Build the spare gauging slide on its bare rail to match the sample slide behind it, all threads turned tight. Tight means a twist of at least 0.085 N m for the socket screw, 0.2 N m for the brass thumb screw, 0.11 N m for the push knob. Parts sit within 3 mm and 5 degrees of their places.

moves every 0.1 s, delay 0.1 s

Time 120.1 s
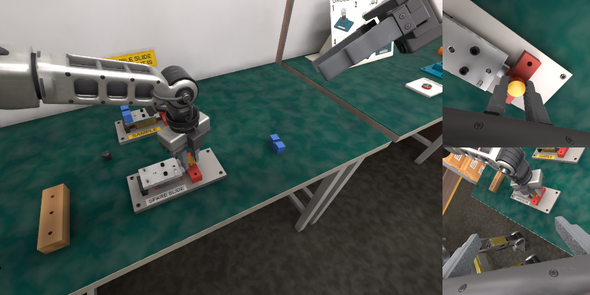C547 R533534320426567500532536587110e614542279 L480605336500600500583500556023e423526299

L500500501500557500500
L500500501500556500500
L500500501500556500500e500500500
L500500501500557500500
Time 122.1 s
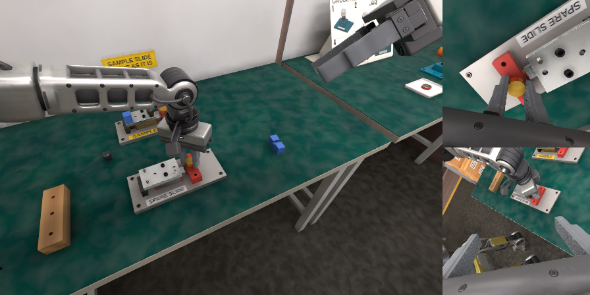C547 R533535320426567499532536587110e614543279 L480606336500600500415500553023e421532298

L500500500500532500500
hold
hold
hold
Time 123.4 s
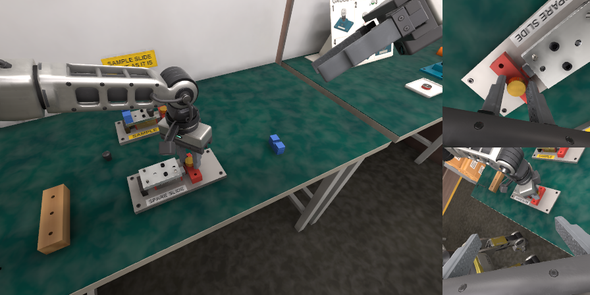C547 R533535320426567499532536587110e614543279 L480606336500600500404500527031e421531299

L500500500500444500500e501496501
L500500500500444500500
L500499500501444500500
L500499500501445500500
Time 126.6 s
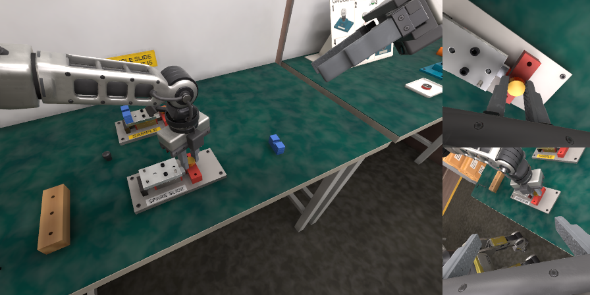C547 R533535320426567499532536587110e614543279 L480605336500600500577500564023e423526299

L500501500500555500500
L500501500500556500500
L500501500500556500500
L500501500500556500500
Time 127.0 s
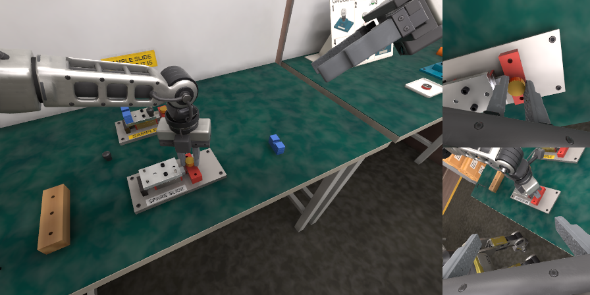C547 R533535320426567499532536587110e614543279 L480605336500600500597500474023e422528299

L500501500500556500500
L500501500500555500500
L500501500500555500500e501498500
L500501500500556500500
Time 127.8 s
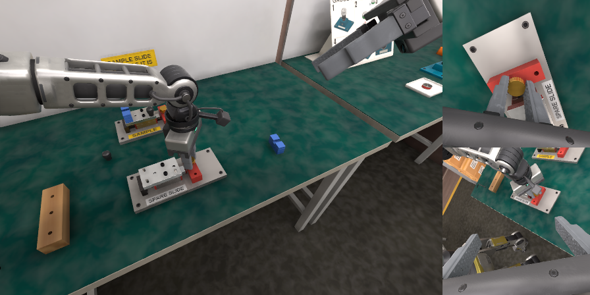C547 R533534320426567500532536587110e614542279 L480605336500600500460500408023e422529299

L500501501500555500500
L500501501500556500500
L500501501500556500500
L500501501500555500500
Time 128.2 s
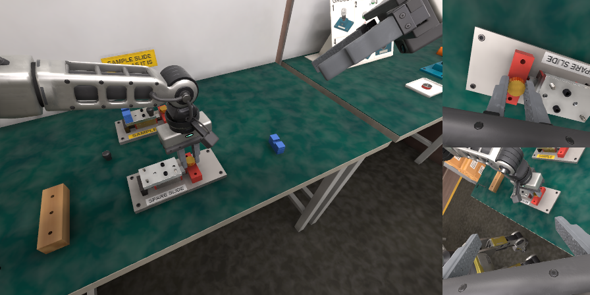C547 R533534320426567500532536587110e614542279 L480605336500600500405500470023e421530299

L500501501500555500500e500498500
L500501501500556500500
L500501501500556501500
L500501501500543501500
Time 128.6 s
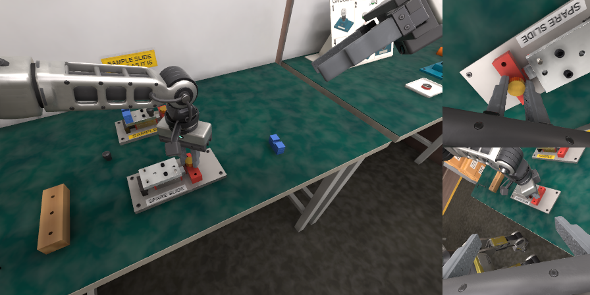C547 R533534320426567499532536587110e614543279 L480605336500600500410500543023e421530299

L500501501500520500500
hold
hold
L500501501500500500510
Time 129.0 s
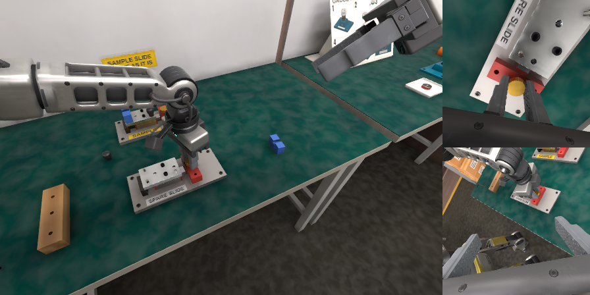C547 R533534320426567499532536587110e614543279 L480605336500600500433500574023e421530299

L500501501500500500508
hold
hold
L500500500500495500500
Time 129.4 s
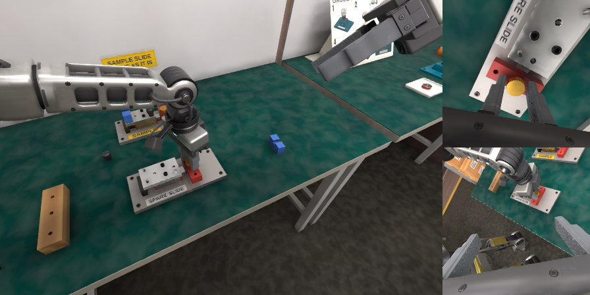C547 R533534320426567499532536587110e614543279 L480605336500600500433500574031e421531298

L500500500500476500500
L500500500500455500500
L500500500500446500500
L500500500500445500500
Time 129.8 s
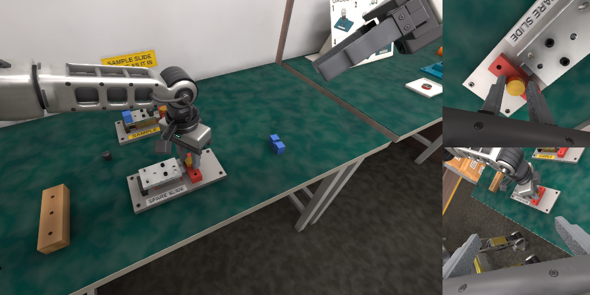C547 R533534320426567499532536587110e614543279 L480606336500600500407500536031e421531299

L500500500500445500500e500496500
L500500500500444500500
L500499500500444500500
L500500500501444500500
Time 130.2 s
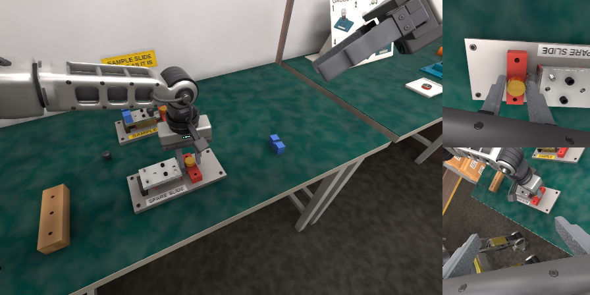C547 R533534320426567499532536587110e614543279 L480606336500600500412500453031e422530299

L500500500501445500500
L500500500500445500500
L500500500500444499500
L501500500500444499500e501497501
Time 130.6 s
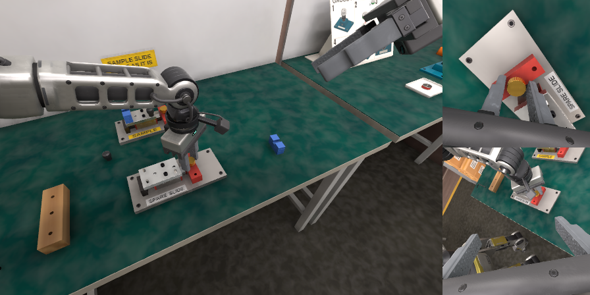C547 R533534320426567499532536587110e614543279 L480606336500600500477500403031e421530299

L500500500500445500500
L500500500500445500500
L500500500500444500500
L500500500500444500500
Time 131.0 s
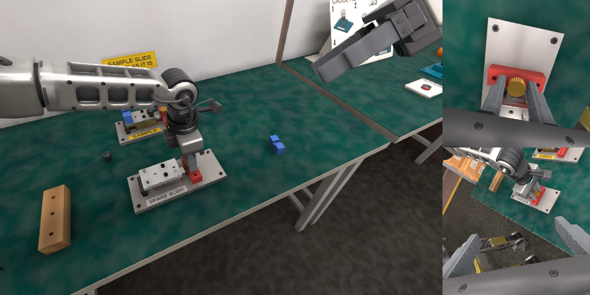C547 R533535320426567499532536587110e614543279 L480606336500600500549500413031e422529299

Re500501500 L500500500500445500500e502495500
L500500500500445500500
L500499500500444500500
L500500500500444500500
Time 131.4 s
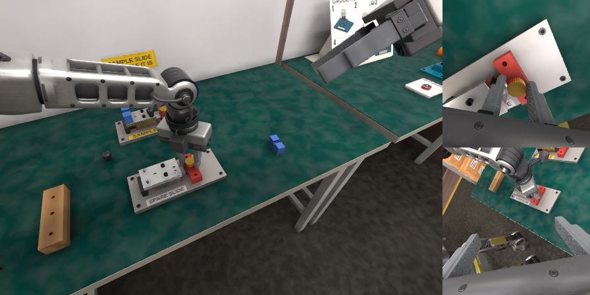C547 R533535320426567499532536587110e614543279 L480606336500600500600500491031e422528299

L500500500500445500500
L500500500500445500500
L500500500500444500500
L500500500500444500500e504493501
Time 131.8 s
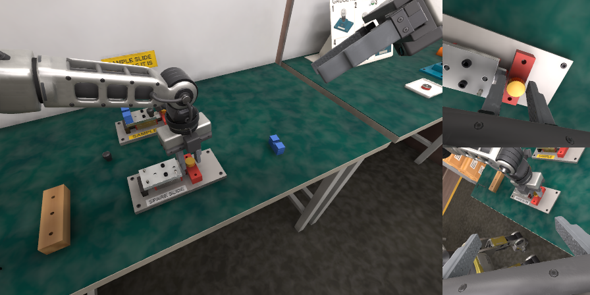C547 R533535320426567499532536587110e614543279 L480606336500600500579500561031e422527299

L500500500500445500500
L501500500500449500469
L500500500500468500500
L500500501500489500500
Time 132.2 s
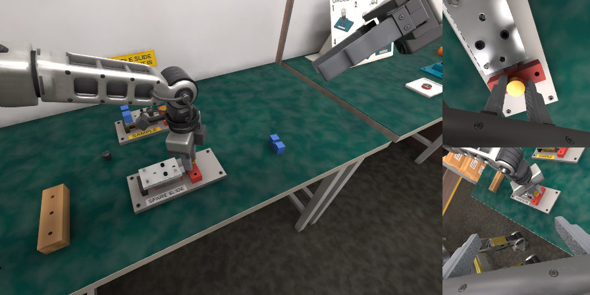C547 R533534320426567499532536587110e614543279 L480605336500600500508500600023e423524299

hold
L500500501500504500500
L500500501500524500500
L500500501500545500500
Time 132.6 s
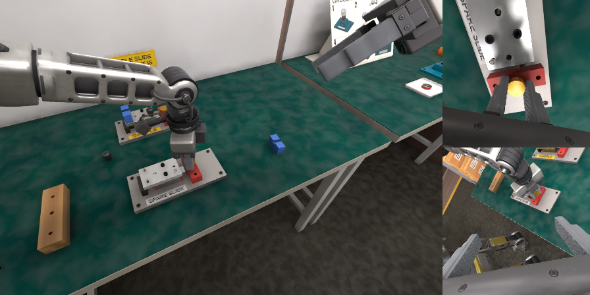C547 R533534320426567499532536587110e614543279 L480606336500600500500500600023e423524299

L500500501500554500500
L500500501500556500500
L500500501500557500500
L500500501500557500500
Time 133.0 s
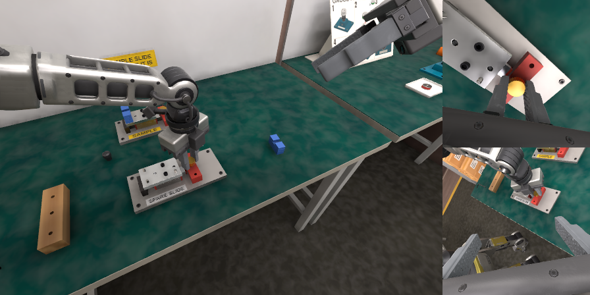C547 R533534320426567499532536587110e614543279 L480606336500600500576500565023e422527299

L500500501500557500500
L500500501500557500500
L500500501500557500500
L500500501500556500500
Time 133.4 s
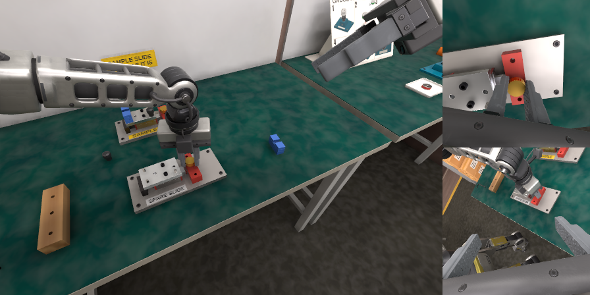C547 R533534320426567499532536587110e614543279 L480606336500600500600500496023e422528299

L500500501500556501500e501499500
L500500501500557501500
L500500501500557500500
L500500501500556500500
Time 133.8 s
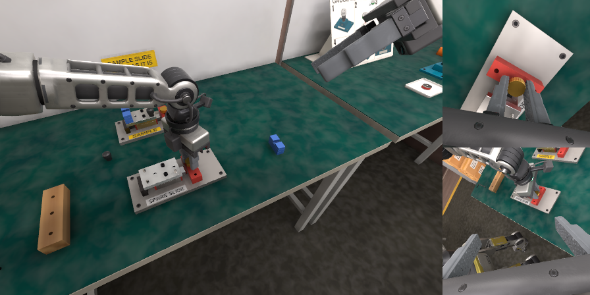C547 R533535320426567499532536587110e614543279 L480606336500600500553500415023e422529299

L500500501500556500500
L500500501500556500500
L500500501500556500500
L500500501500556500500
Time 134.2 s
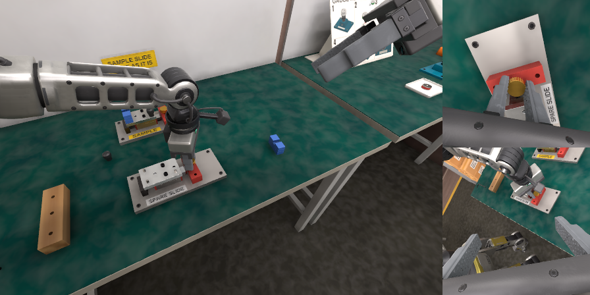C547 R533535320426567499532536587110e614543279 L480606336500600500471500404023e422530299

L500500501500556500500e501499501
L500500501500556500500
L500500501500556500500
L500500501500556500500
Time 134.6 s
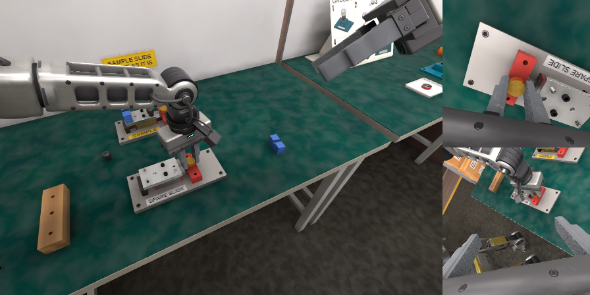C547 R533534320426567500532536587110e614543279 L480606336500600500413500450023e421530299

L500500501500556500500
L500500501500555501500
L500500501500555501500
L500500501500552500500
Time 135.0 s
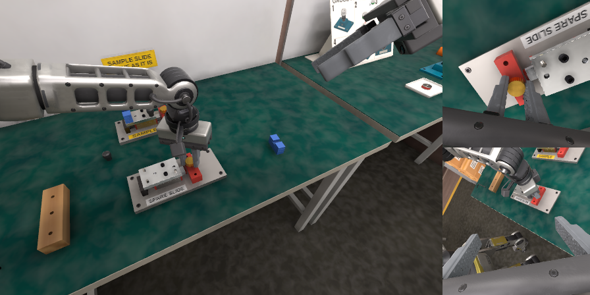C547 R533534320426567500532536587110e614543279 L480606336500600500405500532023e421531299

L500500501500533500500
hold
hold
hold
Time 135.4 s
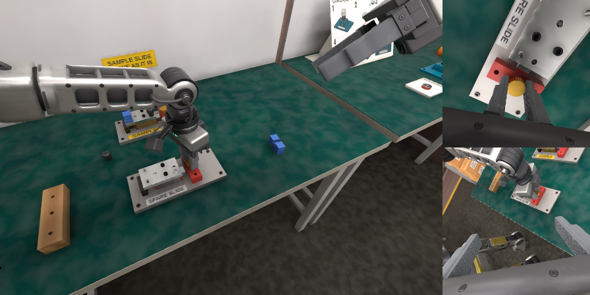C547 R533534320426567499532536587110e614543279 L480606336500600500433500574023e421531298

L500500501500500500510
L500500501500500500508
hold
hold
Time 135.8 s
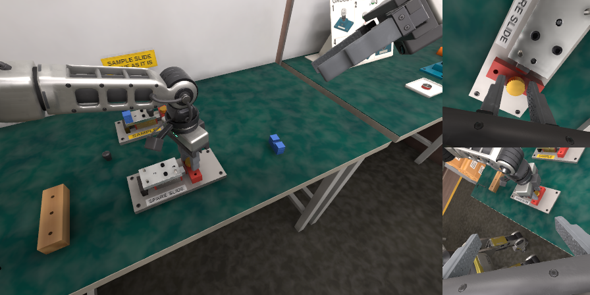C547 R533534320426567499532536587110e614543279 L480606336500600500433500574031e421531298

L500500499500488500500
L500500499500466500500e503496502
L500500500500451500500
L500500500500447500500
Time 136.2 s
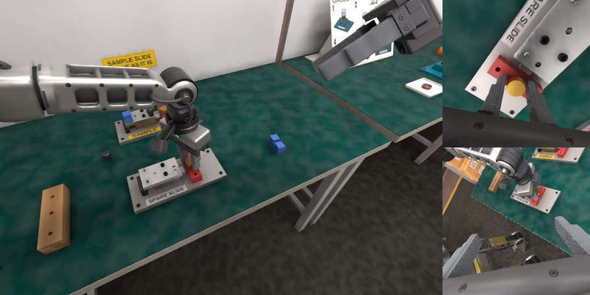C547 R533534320426567500532536587110e613542279 L480605336500600500412500547031e421530299

L500500500500446500500
L500500500500446500500
L500500500500446500500
L500500500500446500500
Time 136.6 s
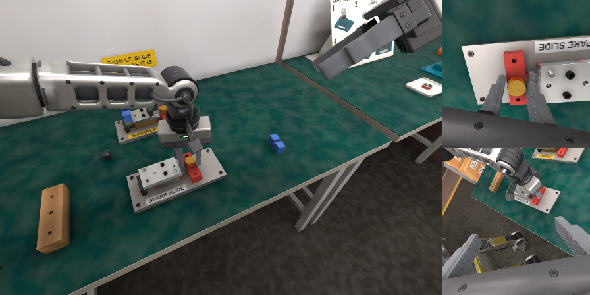C547 R533534320426567500532536587110e613542279 L480605336500600500403500476031e422530299

L500500500500446500500
L500500500500447500500e501497501
L500500500501447500500
L500500500501446500500
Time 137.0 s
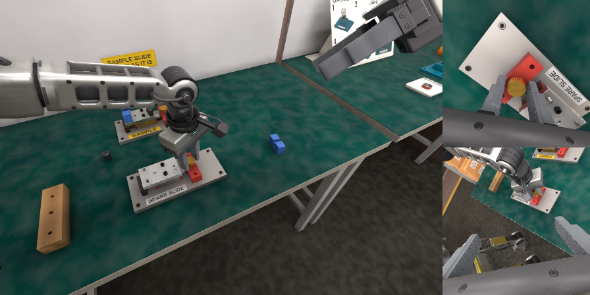C547 R533534320426567499532536587110e614543279 L480606336500600500461500408031e422529299

L500500500500446500500
L499500500500446500500
L500500500500446500500e501497500
L500500500500447500500
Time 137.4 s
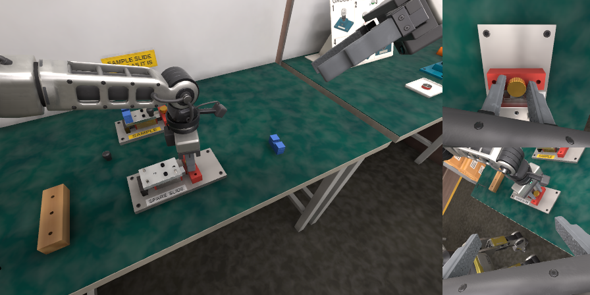C547 R533534320426567499532536587110e614543279 L480606336499600500541500409031e422529299

L500499500501447500500
L500500500501446500500
L500500500500446500500
L500500500500446500500e501496500
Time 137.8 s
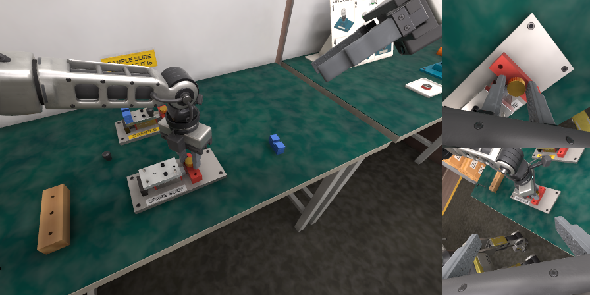C547 R533534320426567499532536587110e614543279 L480606336500600500595500469031e422528299

L500500500500446500500
L500500500500447500500
L500500500500447500500
L501499500501446500500
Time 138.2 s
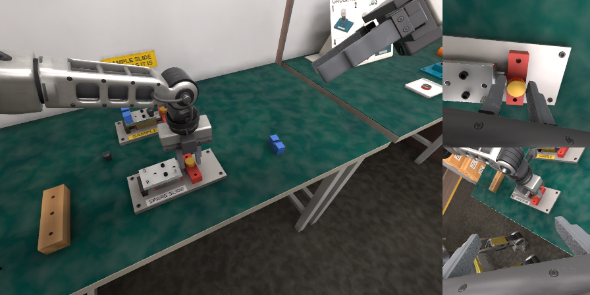C547 R533535320426567499532536587110e614543279 L480606336500600500587500548031e423527299

L501499500501446500500e502493500
L500500500500446500500
L500500500500446500500
L500500500500447500500
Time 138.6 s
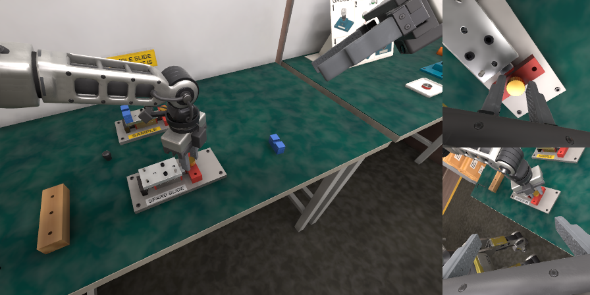C547 R533534320426567500532536587110e613542279 L480605336500600500523500597031e423525299

L499500500500459500469
L499500500500480500500
hold
hold
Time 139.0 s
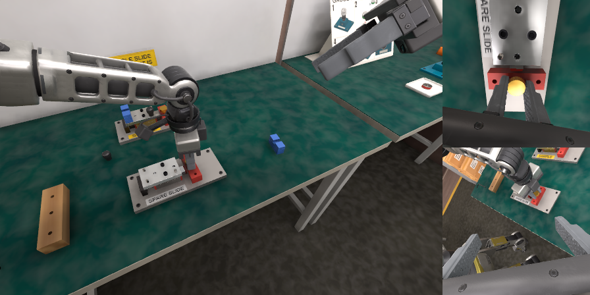C547 R533534320426567499532536587110e613543279 L480605336499600500475500597023e424524299

L500500501500513500500
L500500501500536500500
L500500501500551500500
L500500501500555500500
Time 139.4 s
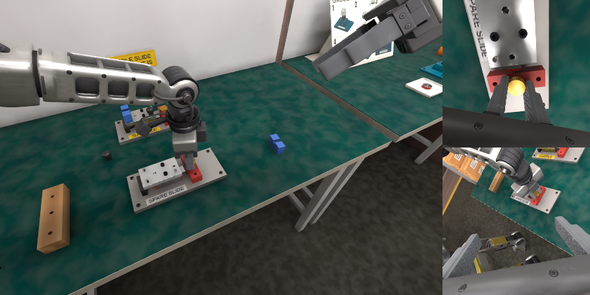C547 R533534320426567499532536587110e613543279 L480605336499600500511500599023e423525299

L500500501500556500500
L500500501500557500500
L500500501500557500500
L500500501500556500500e500499500
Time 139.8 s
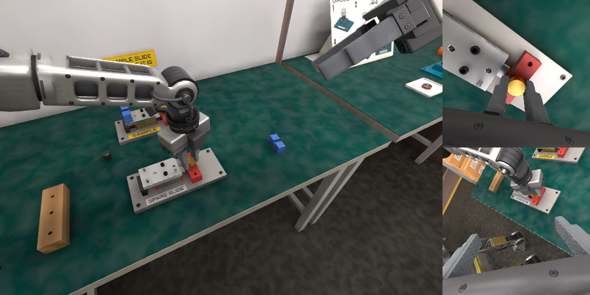C547 R533534320426567499532536587110e613543279 L480605336500600500575500566023e422527299

L500500501500556500500
L500500501500556500500
L500500501500556501500
L500500501500556501500
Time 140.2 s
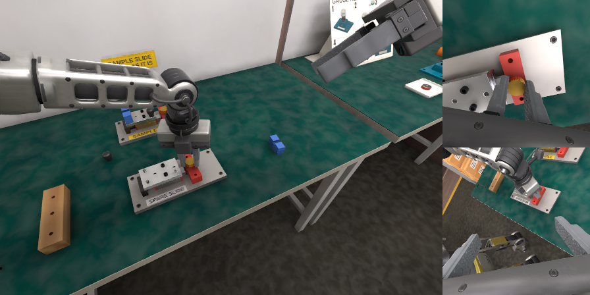C547 R533535320426567499532536587110e614543279 L480606336500600500599500486023e422528299

L500500501500556500500
L500499501500556500500
L500499501500556500500
L500499501500556500500
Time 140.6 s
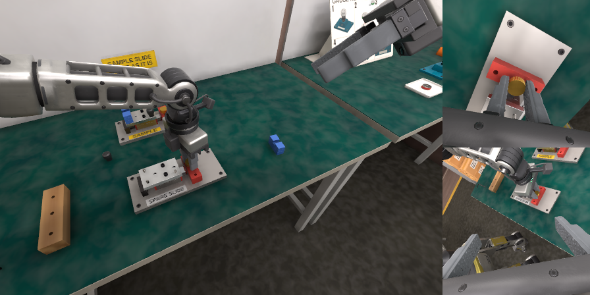C547 R533535320426567499532536587110e614543279 L480606336500600500555500416023e422529299

L501499501500556500500
L501499501500556500500
L501499501500556500500e501499501
L500499501500556500500
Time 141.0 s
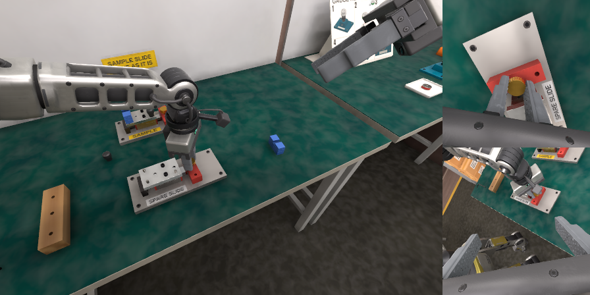C547 R533535320426567500532536587110e614543279 L480606336500600500463500407024e422530299

L500499501500557500500
L500500501500557500500
L501500500500557500500
L501500499500557500500
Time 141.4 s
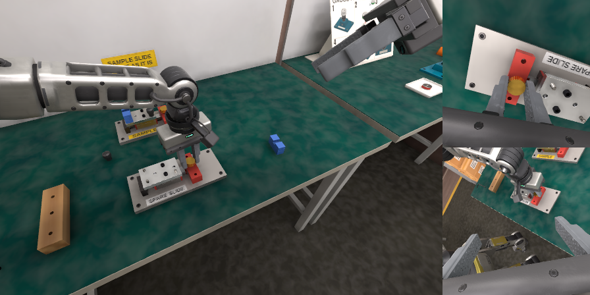C547 R533534320426567499532536587110e614543279 L480606336500600500410500457024e421530299

L500500500500556500500
L500500500500556500500e500498500
L500500500500544501500
L500500499500521501500
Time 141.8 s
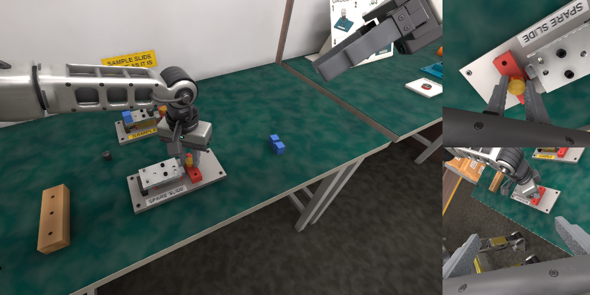C547 R533535320426567499532536587110e614543279 L480606336500600500412500547024e421531299

L500500500500506500500
hold
hold
L500500500500500500511
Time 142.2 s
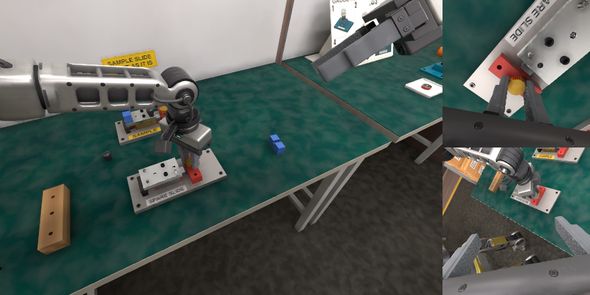C547 R533535320426567499532536587110e614543279 L480606336500600500417500556023e421531299

hold
hold
hold
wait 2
L499486500500499500500
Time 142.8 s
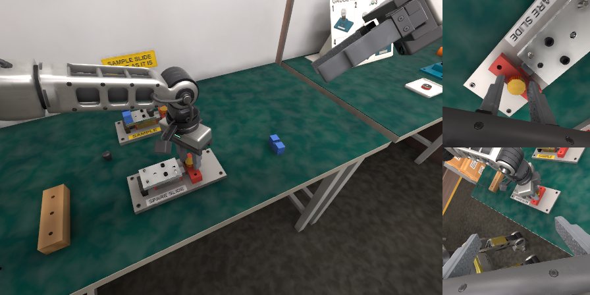C547 R533535320426567499532536587110e614543279 L480606336500600500417500556034e421531299

L495472500500495500510
L483474503500480500500
L470484506500465500500
L462494508500456500500
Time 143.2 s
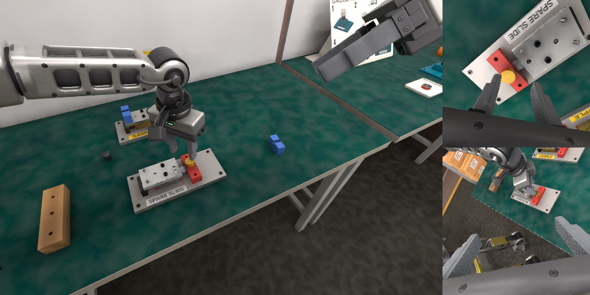C547 R533535320426567499532536587110e613543279 L474596337500600500407499537044e418526297

L460500508500453500500
L460503508500453500500e479498489
L460503508500453500500e481496489
L460503508500452500500
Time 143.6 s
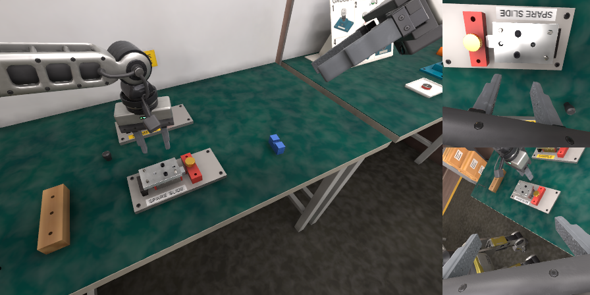C547 R533534320426567500532536587110e614543279 L457596341499600500406500467044e407524293

L460503508500452500500
L460504508500452500500
L460503508500452500500
L460503508500453500500
